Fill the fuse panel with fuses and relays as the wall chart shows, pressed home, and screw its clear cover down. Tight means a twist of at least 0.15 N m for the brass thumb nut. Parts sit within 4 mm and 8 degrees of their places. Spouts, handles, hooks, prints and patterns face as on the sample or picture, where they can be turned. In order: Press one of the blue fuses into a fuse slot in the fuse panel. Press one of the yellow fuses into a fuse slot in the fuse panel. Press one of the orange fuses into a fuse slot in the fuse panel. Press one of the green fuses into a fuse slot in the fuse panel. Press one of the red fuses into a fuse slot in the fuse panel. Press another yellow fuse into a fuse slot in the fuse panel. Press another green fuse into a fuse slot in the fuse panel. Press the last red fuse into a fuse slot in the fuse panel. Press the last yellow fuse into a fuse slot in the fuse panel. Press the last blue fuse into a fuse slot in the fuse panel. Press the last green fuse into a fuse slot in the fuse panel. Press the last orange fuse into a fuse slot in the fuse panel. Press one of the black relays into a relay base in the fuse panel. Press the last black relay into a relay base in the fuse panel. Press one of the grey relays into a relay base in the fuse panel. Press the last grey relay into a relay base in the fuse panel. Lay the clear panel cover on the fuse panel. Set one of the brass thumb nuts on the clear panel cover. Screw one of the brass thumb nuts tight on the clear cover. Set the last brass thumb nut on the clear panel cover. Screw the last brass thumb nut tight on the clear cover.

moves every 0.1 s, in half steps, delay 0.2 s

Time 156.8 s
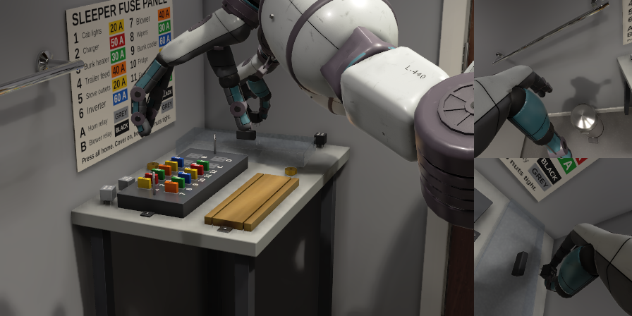C518 R507623715523592532422498562008t521538653i524578654m509555579e599610615 L483578527500600500600500502119t521513652i530370654m506370654e557557427

R481488427501544498500e483490503
R478488428501544498500e466484486
R477492429500542500500
R474494427500542500500
R472496429501542498500
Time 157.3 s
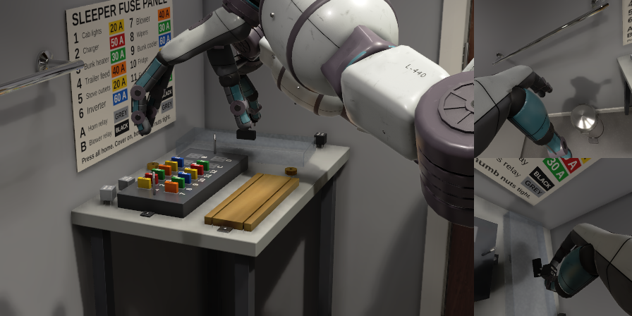C518 R504618697533592522450497587008t521538653i524578654m509555579e594609612 L484578527500600500600500502119t521513652i530370654m506370654e557557427

R468498431501542498500t504524492m500501499
R467502432501542498500
R466504434501544498500
R463508434500542497500e434452455
R461510438500542500500e433448460
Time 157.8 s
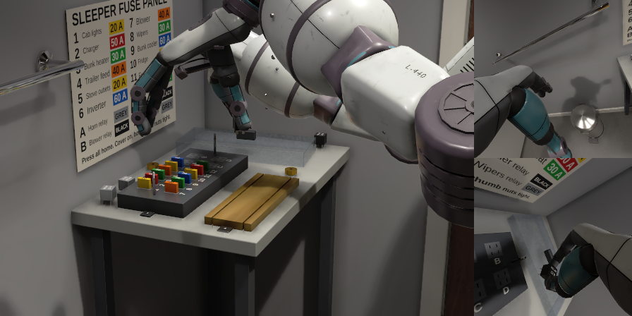C518 R497618679538592509484497599008t521538653i524578654m509556578e580602601 L484578527500600500600500502119t521513652i530370654m506370654e557557427

R458514438500542500500
R456520449501542498500
R453526456501542498500
R459530468500534500500
R474534481499520502500
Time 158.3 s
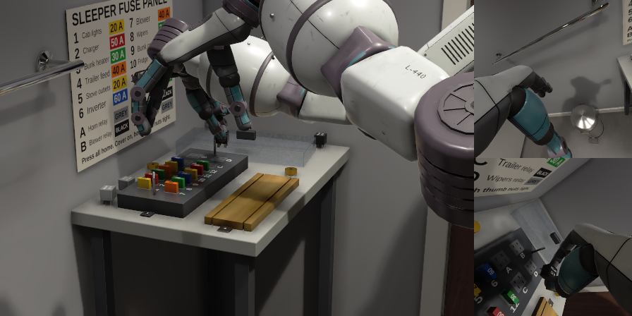C518 R487621662540592494522497598008t522538653i524578654m509556578e564589592 L484578527500600500600500502119t521513652i530370654m506370654e557557427

R489528492
R497514498
hold
hold
R500502500500500500500
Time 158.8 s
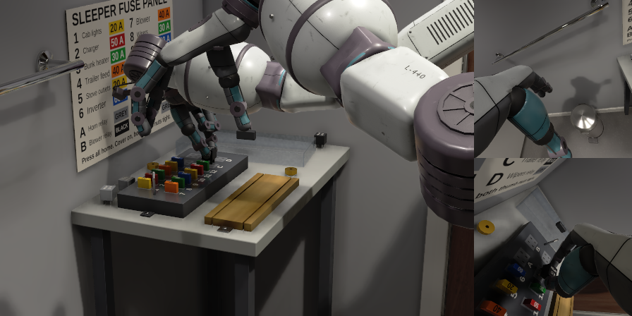C518 R481628657538592488537497593008t522538653i524578654m509556578e557579593 L484578527500600500600500502119t521513652i530370654m506370654e557557427

Rt505524492
hold
hold
R501502498503506500500
R501506498503510500500
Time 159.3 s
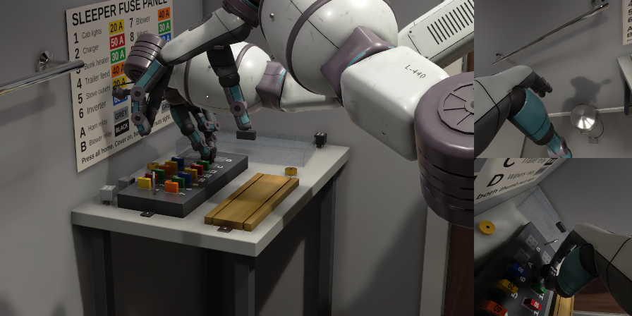C518 R481628657538592488537497593008t522538653i524578654m509556578e557579593 L483578527500600500600500502119t521513652i530370654m506370654e557557427

R500508500503508500500
R500508500
R500510500500502500500
R500512500
R500512500
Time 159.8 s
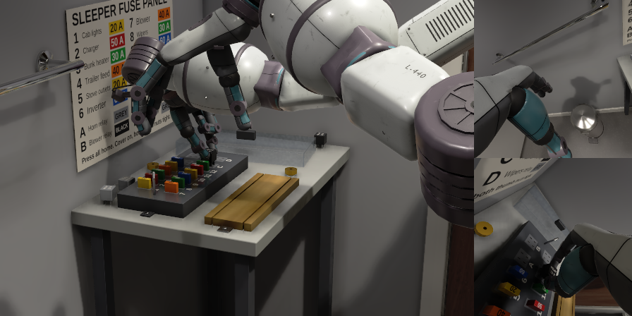C518 R481629657538592488542495591008t522538653i524578654m509556578e556578594 L484578527500600500600500502119t521513652i530370654m506370654e557557427

R501512498
hold
hold
hold
R501506498
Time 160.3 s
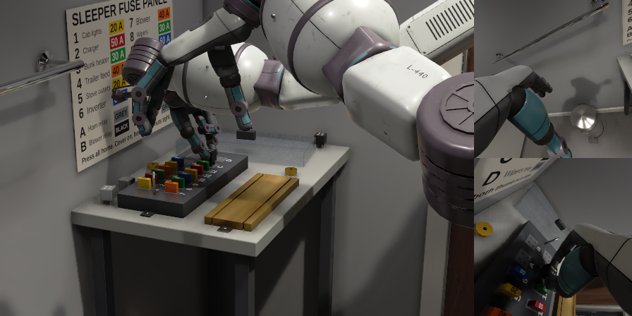C518 R481629657537592487543495590008t522539652i524579654m509556578e555577595 L484578527500600500600500502119t521513652i530370654m506370654e557557427

R501502498
R501496498
R501494498
R501494498
hold
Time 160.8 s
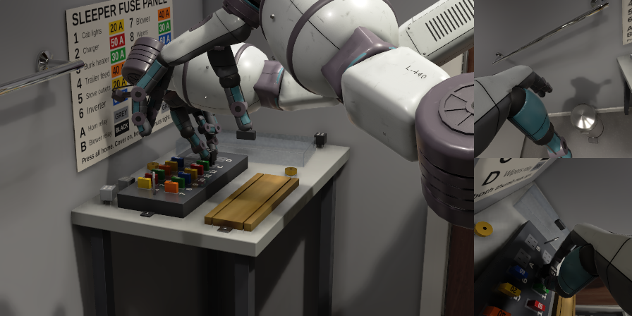C518 R481629657537592487542496590008t522539652i524579654m509556578e556578594 L484578527500600500600500502119t521513652i530370654m506370654e557557427

R500498500
hold
hold
R500502500500496500500
R502502501498492499500
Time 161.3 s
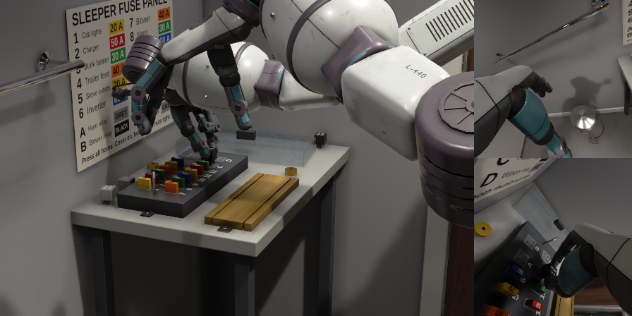C518 R481628657537592487542496590008t523539652i524579654m509556578e556578594 L484578527500600500600500502119t521513652i530370654m506370654e557557427

R502504501
R502506501
R500512500
R500516500
hold
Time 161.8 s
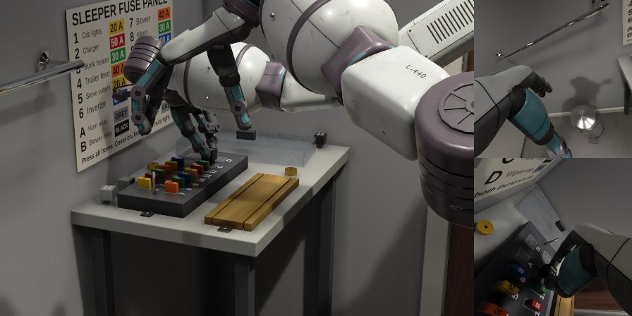C518 R481628657538592488539496592008t523539652i524579654m509556578e556579594 L484578527500600500600500502119t521513652i530370654m506370654e557557427

hold
hold
hold
hold
R500516500t506530489i505470488
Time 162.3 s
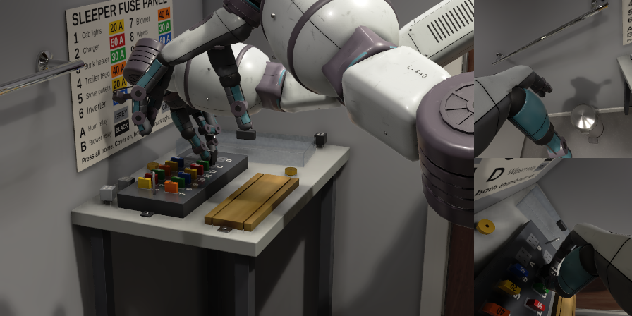C518 R481630657538592488539496592008t522539652i524579654m509556578e556579594 L484578527500600500600500502119t521513652i530370654m506370654e557557427

R500522500t506531488i505469487
R500522500t503531488i504468487
hold
hold
hold
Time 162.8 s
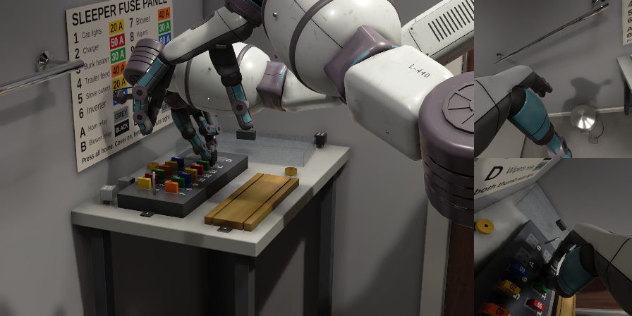C518 R481630657538592488540496592007t522540652i525579655m509556578e556578595 L484577526500600500600500502119t521513652i530370654m506370654e557557427

hold
R500508500
R500504500t503523492i504475491
R499502502t501508498i501491498
R500502500500498500500t499500500i500501500
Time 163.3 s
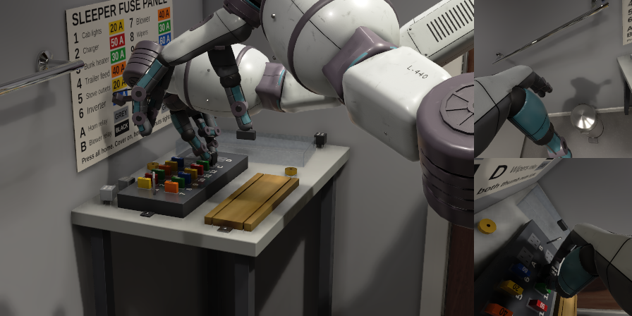C518 R481631657538592488540496592007t520540652i523579655m509556578e556578595 L484578527500600500600500502119t521513652i530370654m506370654e557557427

Rt500499500
hold
R500504500t500499500i500500499
R500502500499500502500t500498500i500501500
R503492500499500512500i500501500
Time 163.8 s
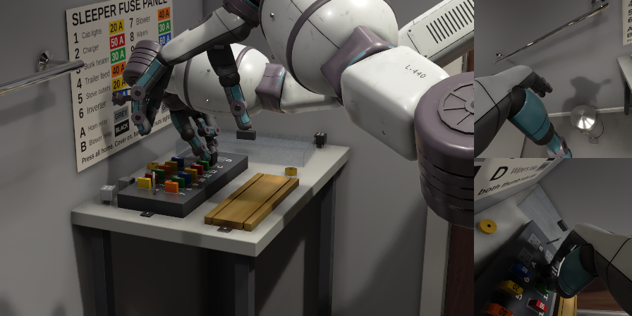C518 R481630658538592488539496592010t520538652i523582655m509556578e556579594 L484578527500600500600500502119t521513652i530370654m506370654e557557427

R503482500500500520500t501496500i500502500
R506478499506500526500t501490501i500505500m500499505
R507478500509500529500t501490501i499504500m500498509
R508486499512500528500t501495501m500499511
R507488500513502529500e545548475
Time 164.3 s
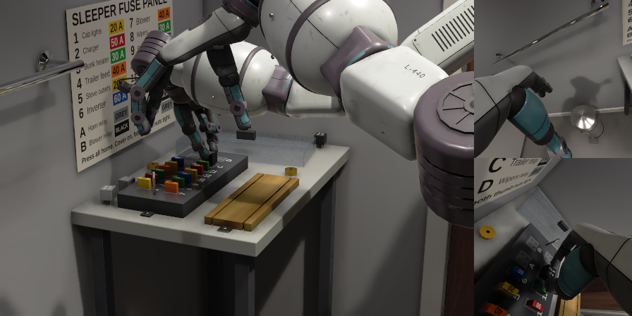C518 R481627658524596490539500592018t521531653i523586655m509555581e562587588 L483577527500600500600500502119t521513652i530370654m506370654e557557427

R506486499515502528500m500501505e550548489
R507488500511492525500e552548493
R504494501506456516500m500500502e566558498
R502500501501416506500
R502504501500392500500
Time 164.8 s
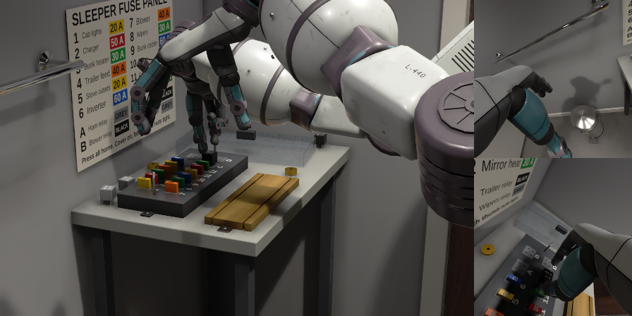C518 R481624658502600499538500592022t521528653i522587655m509554591e572597584 L483578527500600500600500502119t521513652i530370654m506370654e557557427

R502500501500386500500e594560547
R502500501499386502500
R502502501499386502500
R500502503497386500500
R500504503497394500500
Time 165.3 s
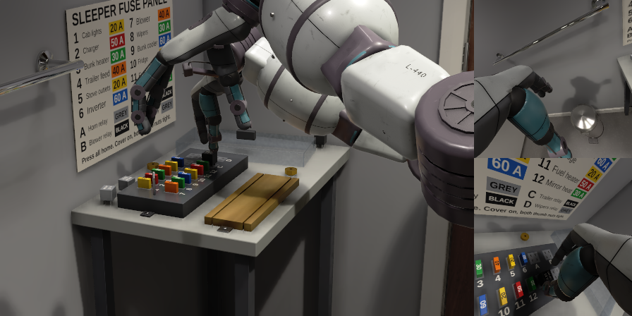C518 R481623658500600501455499589022t521528653i522587655m509554592e593611593 L484577527500600500600500502119t521513652i530370654m506370654e557557427

R502512504496430502500
R500522503
R500526500
R498522499e511504505
R500522500e515504513
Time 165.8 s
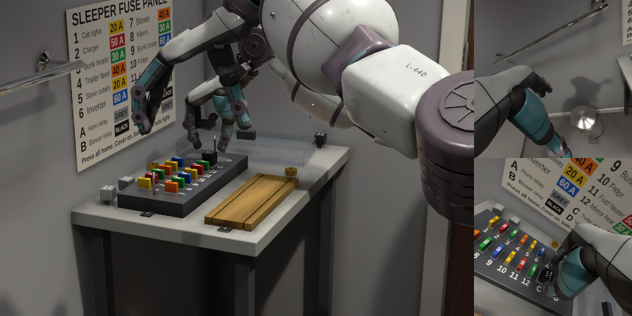C518 R482626658500600501408499539022t521528653i522587655m509554592e605614610 L484578527500600500600500502119t521513652i530370654m506370654e557557427

R500520503e516502519
R500512503
hold
hold
R501502498t500502500i500499500
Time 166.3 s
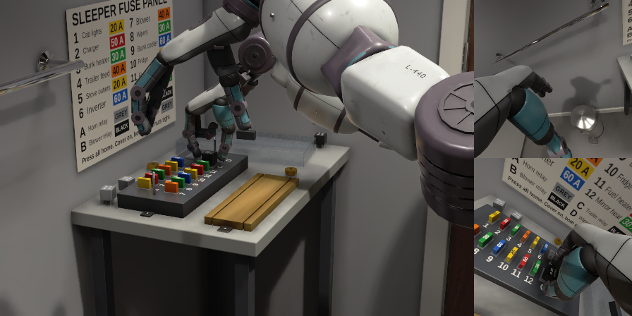C518 R481630658499600500408499539022t521528653i522587655m509554592e607615613 L484577527500600500600500502119t521513652i530370654m506370654e557557427

Rt500505500i501495500
Rt500505500
Rt500505500i501495500
Rt500504500i500496500
Rt500504500i500496500
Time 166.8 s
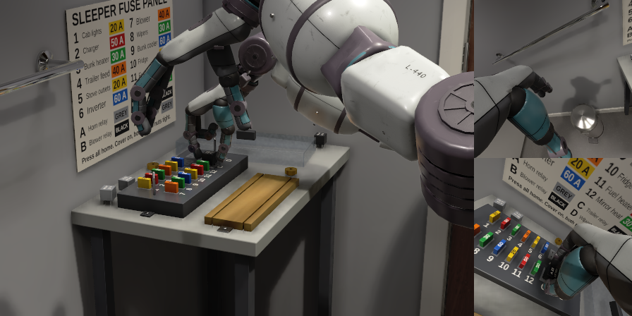C518 R481630658499600500408499539016t522533653i523583655m509554592e607615613 L484578527500600500600500502119t521513652i530370654m506370654e557557427

Rt500504500i500496500
Rt500501500i500499500
Rt501513496i502488496m500500498
Rt502525491i504475491m500500496
Rt504534487i506468487
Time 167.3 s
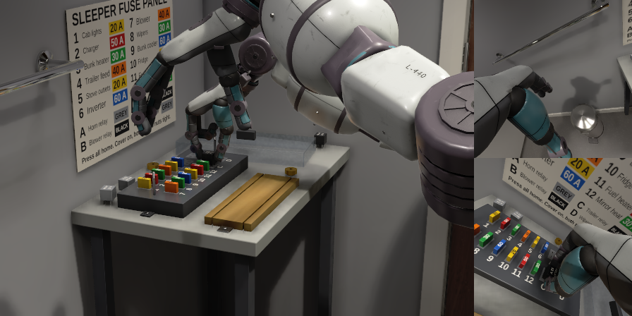C518 R481630658499600500408499539010t522536654i523580655m509554592e607615613 L484578527500600500600500502119t521513652i530370654m506370654e557557427

Rm500500496
Ri506468487m500500496
Rm500500496
Rm500500496
hold
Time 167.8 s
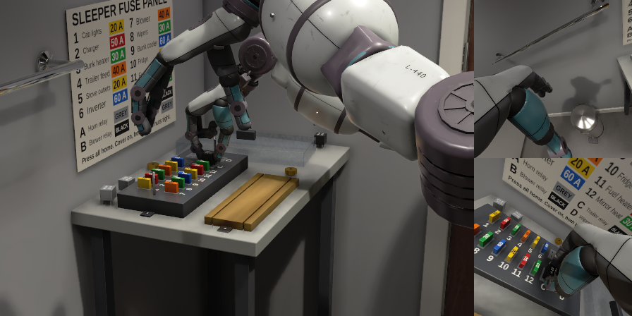C518 R481630658499600500408499539007t522538653i523578654m509554586e607615613 L484578527500600500600500502119t521513652i530370654m506370654e557557427

R500504500m500500496
R500512500
R500518500
R500526500m500501498
R499534502
